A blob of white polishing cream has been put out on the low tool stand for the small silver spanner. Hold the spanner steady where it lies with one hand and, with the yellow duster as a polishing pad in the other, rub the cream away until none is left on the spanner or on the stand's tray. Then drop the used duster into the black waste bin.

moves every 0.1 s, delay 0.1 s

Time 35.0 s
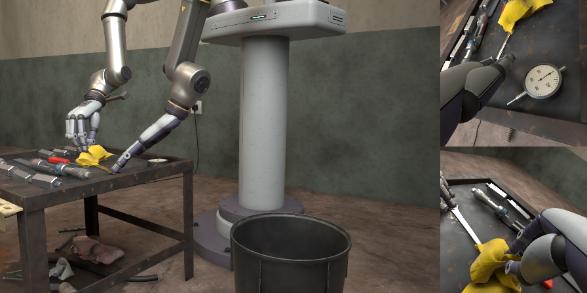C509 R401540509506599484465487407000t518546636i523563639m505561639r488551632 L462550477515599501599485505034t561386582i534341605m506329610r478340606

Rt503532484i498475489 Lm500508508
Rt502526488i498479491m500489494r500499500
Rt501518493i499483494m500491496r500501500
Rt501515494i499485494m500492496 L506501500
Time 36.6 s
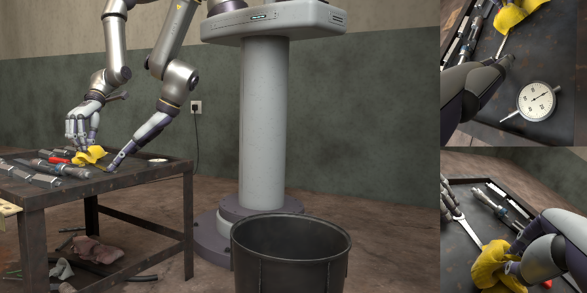C509 R401540509505599484465487407000t518545636i523563640m505560639r488552632 L457549483519598501598480507035t561386582i534341605m506327608r478340606

hold
Lm500502503
Lm500502502
L502500500m500503503
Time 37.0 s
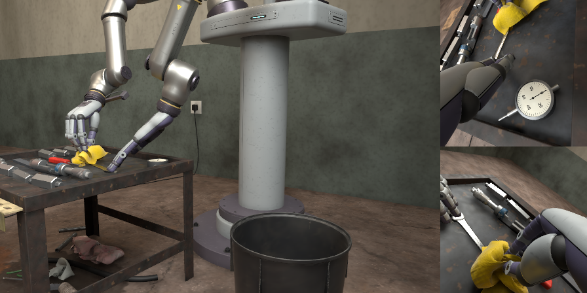C509 R401540509505599484465487407000t518545636i523563640m505560639r488552632 L458549483520598501598480507035t561386582i534341605m506327608r478340606

Lm500503504
L502500501m500502503
Lm500503503
Lm500504505
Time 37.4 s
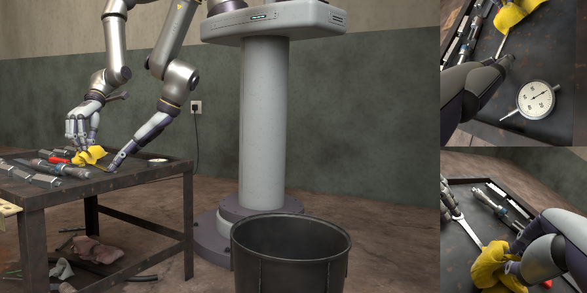C509 R401540509505599484465487407000t518545636i523563640m505560639r488552632 L457549483520598501598480507034t561386582i534341605m506328608r478340606

L504503502
L506506502
L507506503500500499500m500505506
hold
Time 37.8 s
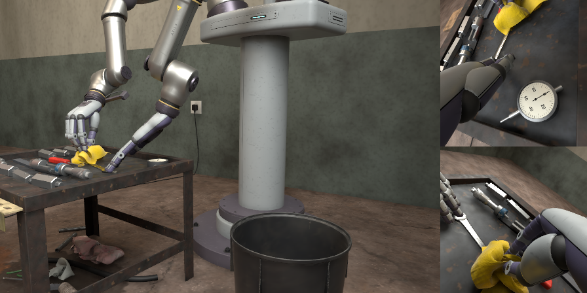C509 R401540509505599484465487407000t518545636i523563640m506560639r488552632 L456550482518598501598482507036t561386582i534341605m505326605r478340606

L512502506
hold
L516502507m500508510
L518502507m500511513
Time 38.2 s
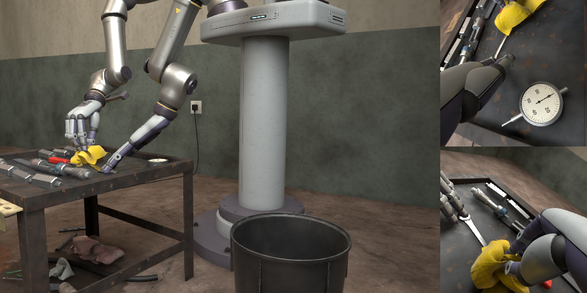C509 R401540509505599484465487407000t518545636i523563640m505560639r488552632 L454551482517599500598483507036t561386582i534341605m505325605r478340606

Lm500512514
Lm500513515
Lm500513516
Lm500514516
